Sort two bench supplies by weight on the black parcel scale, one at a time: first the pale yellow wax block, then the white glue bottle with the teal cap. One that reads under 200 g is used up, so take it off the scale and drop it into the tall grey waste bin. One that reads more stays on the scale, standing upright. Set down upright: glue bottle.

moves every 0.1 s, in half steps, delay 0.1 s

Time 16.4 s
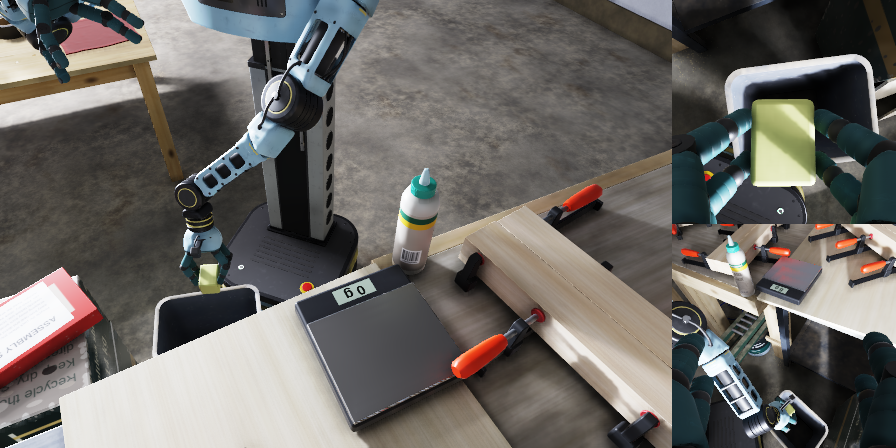C548 R412584413570556456444505418112t519434631i519566631m481566631r481434631e348606486 L427727412503594466400500492040t519527631i519471631m481472631r481528631e481624440

Lt500501500i500501500m500501500r500501500
Lt500502500i500498500m500498500r500502500
Lt500504500i500496500m500496500r500504500
Lt500510500i500489500m500489500r500510500
Lt500512500i500488500m500488500r500512500
Lt500509500i500492500m500491500r500509500
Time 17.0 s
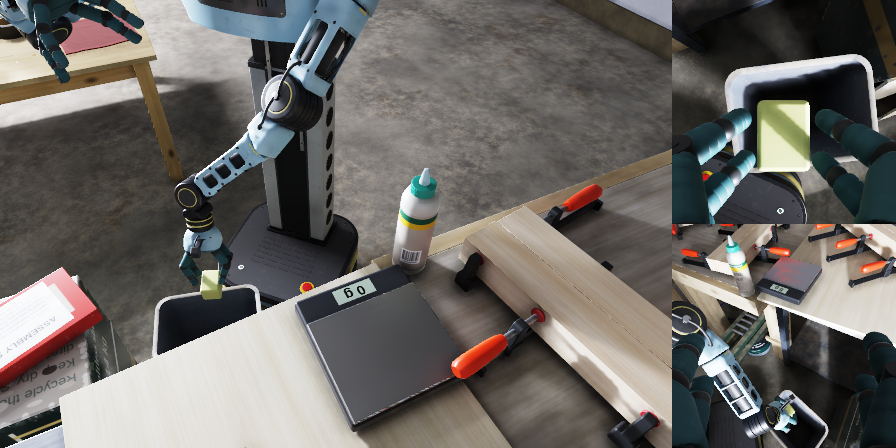C548 R412584413570556456444505418112t519434631i519566631m481566631r481434631e348606486 L427727412503594466400500492049t519532631i519467631m481468631r481532631e481624440

Lm500496500
Lr500501500
hold
hold
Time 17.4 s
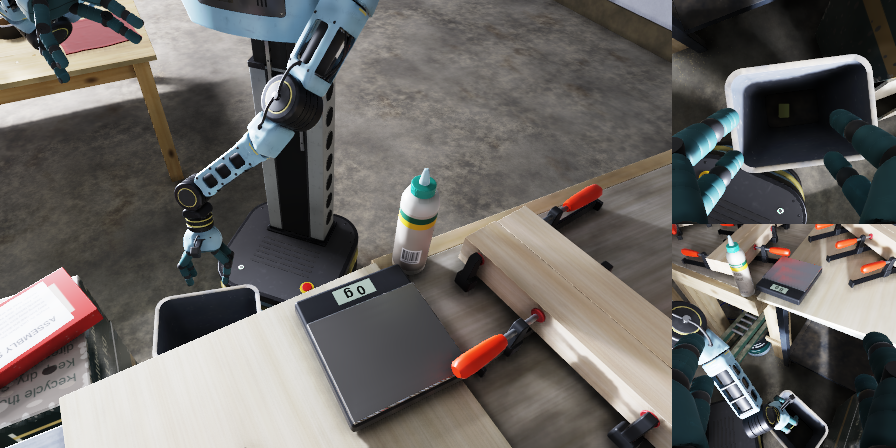C548 R412584413570556456444505418112t519434631i519566631m481566631r481434631e348606486 L427727412503594466400500492065t519541631i519459631m481459631r481540631e481624439

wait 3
L504500501
hold
hold
L503498500
hold
hold
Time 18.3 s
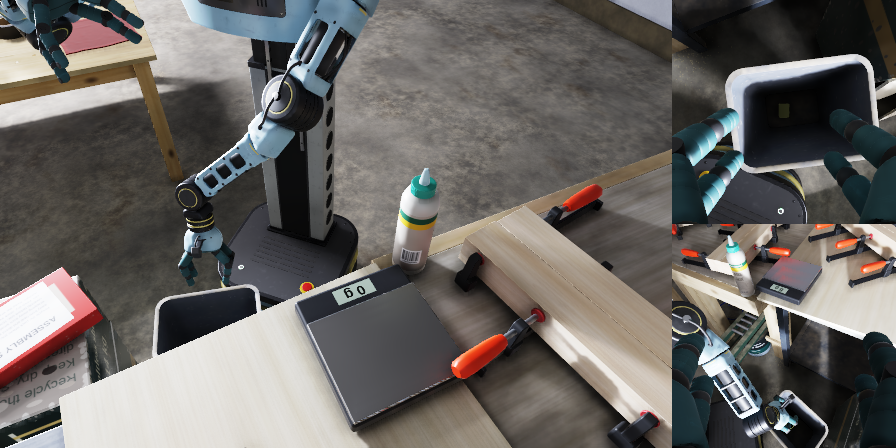C548 R412584413570556456444505418112t519434631i519566631m481566631r481434631e348606486 L427727412503594466400500492065t519541631i519459631m481459631r481540631e481624439

R504496501 L501496501
R504488501e500490500 L501488501e500488500
R504476501e500478500 L501476501e500476500
R503462503e500464500 L503462500e500462500
R503450503e501454499 L503448500e504454496
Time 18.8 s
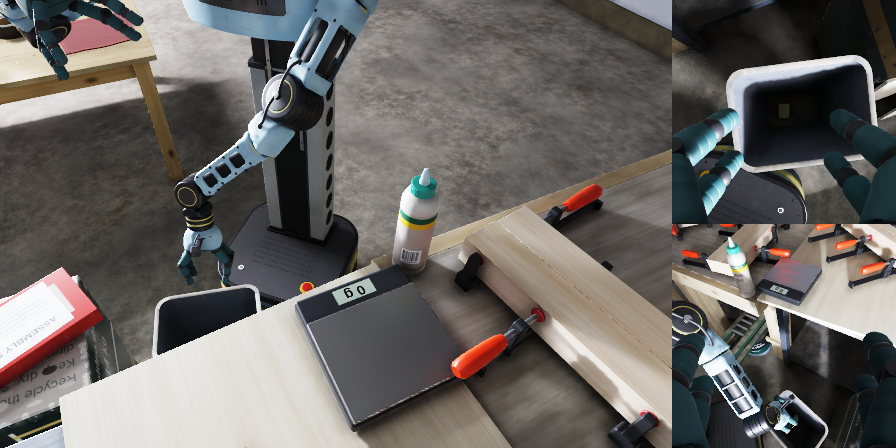C548 R412582413570556456444505418112t519434631i519566631m481566631r481434631e348605486 L427726412503594466400500492065t519541631i519459631m481459631r481540631e482622439

R503438503e500444494 L501436501e510446487
R503440500e500444494 L501438501e507446490
R503444500e501448496 L503444500e503448494
R503450500e501452499 L504450501e499450501
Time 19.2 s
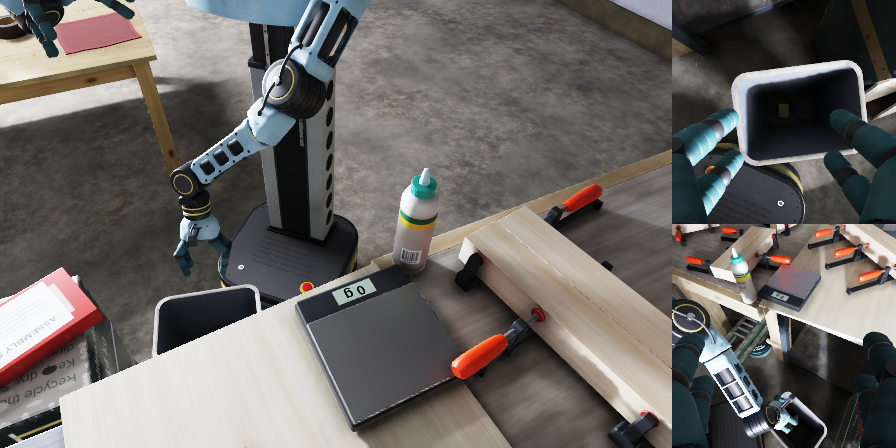C548 R412572413570556456444505418112t519434631i519566631m481566631r481434631e348594485 L427715412503594466400500492065t519541631i519459631m481459631r481540631e483612437

R503450503e501452501 L503450503e499450501
R503448503e500450500 L503448503e500450500
R503448503e500450500 L501448501e499450501
R504450501e500450500 L503450500e497450503
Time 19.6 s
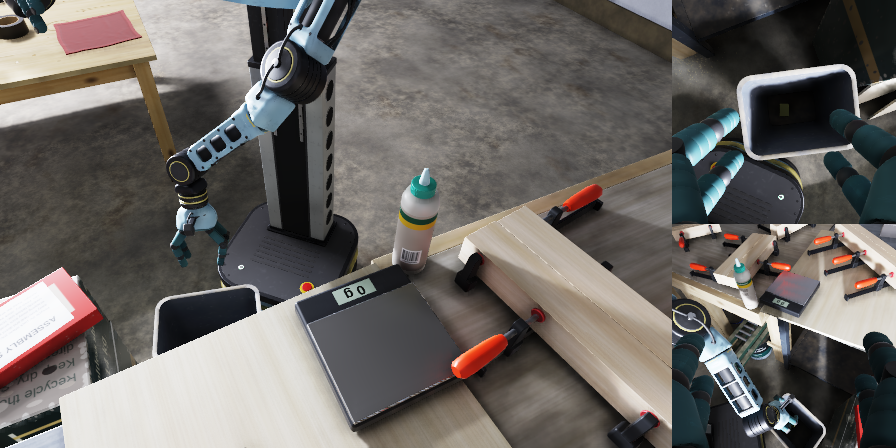C548 R412564413570556456444505418112t519434631i519566631m481566631r481434631e348588485 L427707412503594466400500492065t519541631i519459631m481459631r481540631e483605437

R504450501e500450500 L501450501e497450503
R504450501e500452500 L501450501e497450503
R503448503e501450499 L501448501e499450501
R503448503e501450499 L501448501e500448500
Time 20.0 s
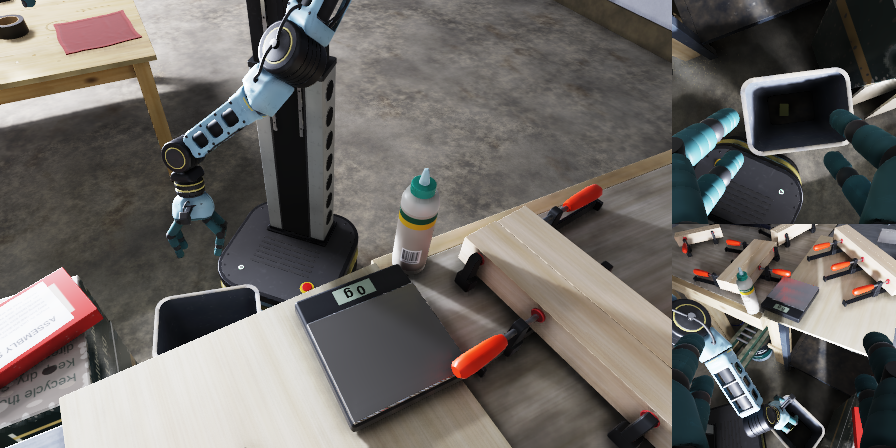C548 R412556413570556456444505418112t519434631i519566631m481566631r481434631e348579485 L427699412503594466400500492065t519541631i519459631m481459631r481540631e483597437

R504450501e501452499 L501448501e500450500
R504452501e500452500 L503452500e499450501
R503452500e500452500 L503452500e499452501
R501454501e501454501 L504454501e499452504
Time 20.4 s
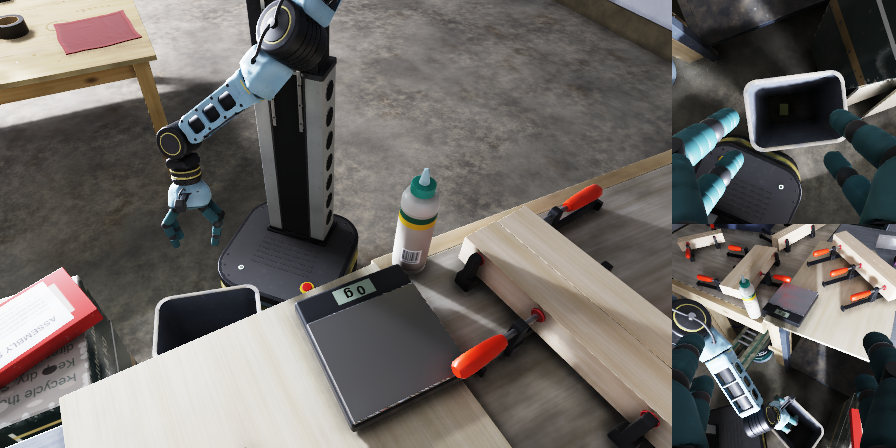C548 R412547413570556456444505418112t519434631i519566631m481566631r481434631e348571485 L427690412503594466400500492065t519541631i519459631m481459631r481540631e483588437

R503452503e501452501 L503450503e499450504
R504454501e501454504 L503454503e494450509
R504462501e503458506 L501462501e489454517
R504476501e501472504 L501476501e489468514
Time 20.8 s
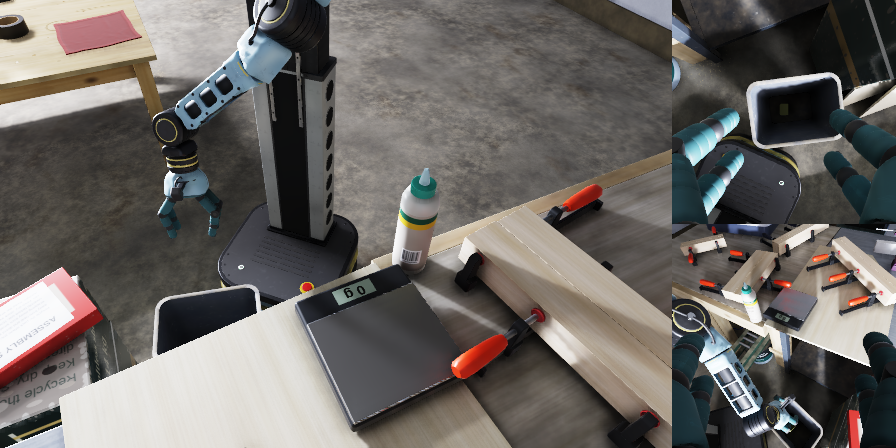C548 R412539413570556456444505418112t519434631i519566631m481566631r481434631e348562485 L427682412503594466400500492065t519541631i519459631m481459631r481540631e483580438

Le494484509
hold
hold
hold
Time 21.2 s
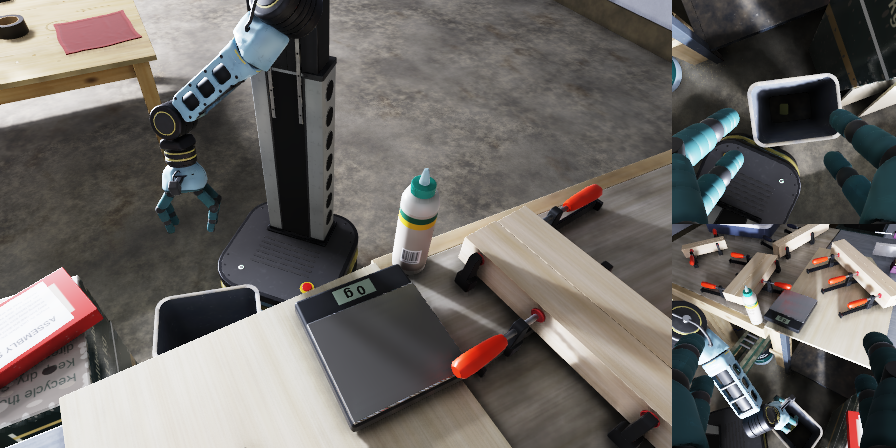C548 R412536413570556456444505418112t519434631i519566631m481566631r481434631e348559486 L427680412503594466400500492065t519541631i519459631m481459631r481540631e481576439

hold
hold
L521486495497494500500t500506500i500494500m500494500r500506500
L539472488496488499500t500510500i500490500m500490500r500511500e539488451
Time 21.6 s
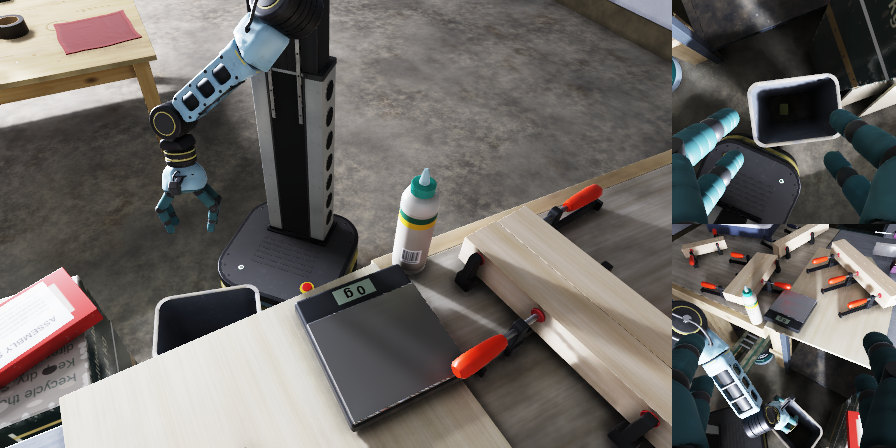C548 R412536413570556456444505418112t519434631i519566631m481566631r481434631e348559486 L427680412503594466400500492065t519541631i519459631m481459631r481540631e481576439

L566456481494476497500m500490500e560478427
L586446478494468497500t500506500e570472423
L600436475493462496500i500497500r500503500
L606432472491458494500
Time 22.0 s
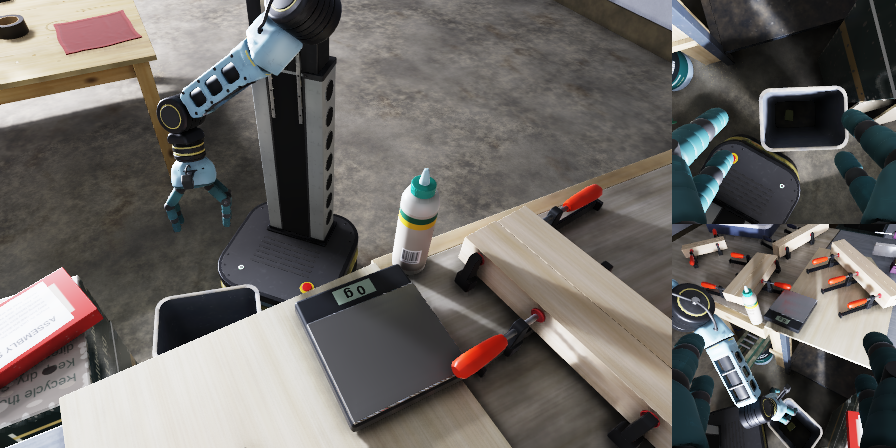C548 R412536413570556456444505418112t519434631i519566631m481566631r481434631e348559486 L436674409508593464402501481083t519550631i519451631m481450631r481550631e491574429

L609428472490456493500
L610428470491456492500
L607426470491456492500
L607426470490456493500
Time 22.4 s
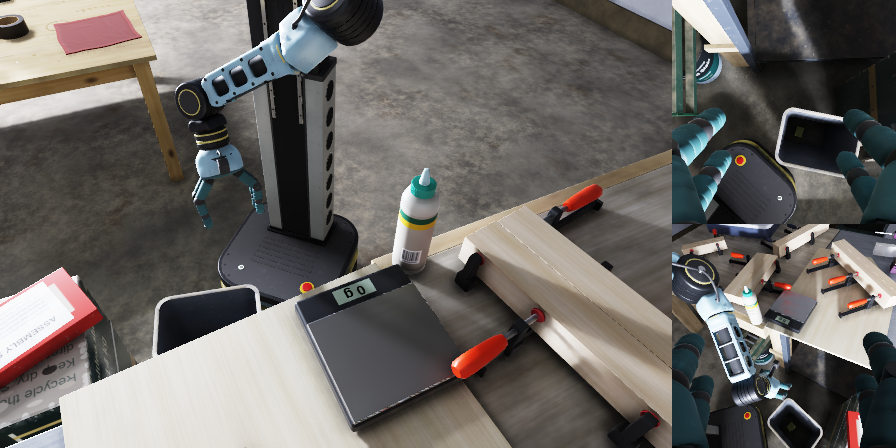C548 R412536413570556456444505418112t519434631i519566631m481566631r481434631e348559486 L454662405519591462409502458086t519551631i519449631m481449631r481551631e506568419

L607426473490456493500
L607426473490456493500
L607424473491454492500
L607424473491456492500
